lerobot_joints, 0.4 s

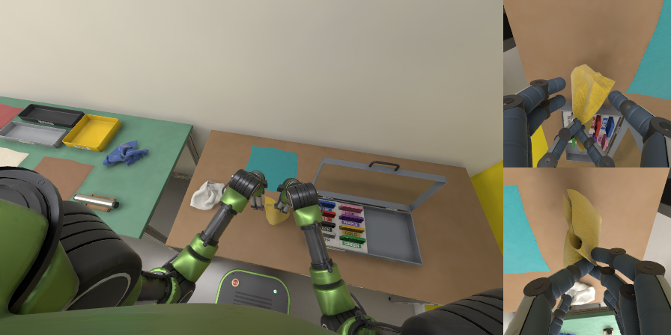R joints -25 -8 117 -7 -70 -150, 430 -38 1049, -5 21 -98, -100 0 5, 0, tips 0 -1 143, 12 13 144, -12 6 149. L joints -24 -8 116 -6 -70 -152, 436 40 1050, -5 -21 -98, 100 -2 -5, 50, tips 0 34 146, 12 -33 147, -12 -33 147. Torso joints 833. Base. Camera 100 13 1825, 52 10 -85, 19 -98 0
{"right_j1.pos": -25.3, "right_j2.pos": -8.4, "right_j3.pos": 116.8, "right_j4.pos": -6.8, "right_j5.pos": -70.0, "right_j6.pos": -150.3, "right_grip.pos": 0, "right_thumb_x.pos": 0.0, "right_thumb_y.pos": -1.1, "right_thumb_z.pos": 143.2, "right_index_x.pos": 11.5, "right_index_y.pos": 12.8, "right_index_z.pos": 144.0, "right_middle_x.pos": -11.5, "right_middle_y.pos": 6.3, "right_middle_z.pos": 149.2, "left_j1.pos": -24.3, "left_j2.pos": -7.7, "left_j3.pos": 116.3, "left_j4.pos": -5.7, "left_j5.pos": -70.2, "left_j6.pos": -152.1, "left_grip.pos": 39, "left_thumb_x.pos": 0.0, "left_thumb_y.pos": 34.0, "left_thumb_z.pos": 145.7, "left_index_x.pos": 11.5, "left_index_y.pos": -32.9, "left_index_z.pos": 146.8, "left_middle_x.pos": -11.5, "left_middle_y.pos": -32.6, "left_middle_z.pos": 146.8, "t1.pos": 833.2, "forward.pos": 0.0, "left.pos": 0.0, "turn_left.pos": 0.0}

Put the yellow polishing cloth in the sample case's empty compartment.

{"right_j1.pos": -25.3, "right_j2.pos": -8.4, "right_j3.pos": 116.8, "right_j4.pos": -6.8, "right_j5.pos": -70.0, "right_j6.pos": -150.3, "right_grip.pos": 0, "right_thumb_x.pos": 0.0, "right_thumb_y.pos": 8.4, "right_thumb_z.pos": 138.3, "right_index_x.pos": 11.5, "right_index_y.pos": 11.9, "right_index_z.pos": 144.0, "right_middle_x.pos": -11.5, "right_middle_y.pos": -11.5, "right_middle_z.pos": 140.5, "left_j1.pos": -24.2, "left_j2.pos": -7.4, "left_j3.pos": 116.2, "left_j4.pos": -5.7, "left_j5.pos": -70.3, "left_j6.pos": -152.2, "left_grip.pos": 40, "left_thumb_x.pos": 0.0, "left_thumb_y.pos": 34.3, "left_thumb_z.pos": 145.7, "left_index_x.pos": 11.5, "left_index_y.pos": -33.3, "left_index_z.pos": 146.8, "left_middle_x.pos": -11.5, "left_middle_y.pos": -32.6, "left_middle_z.pos": 146.7, "t1.pos": 833.2, "forward.pos": 0.0, "left.pos": -0.1, "turn_left.pos": 0.0}
